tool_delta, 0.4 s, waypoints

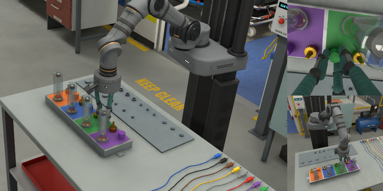R -61 931 1426, 0 100 0, -100 0 4, 24. Base. Camera 990, 5 50 87, 100 -9 0

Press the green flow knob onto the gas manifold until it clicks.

R500500516500500500493 B500500500
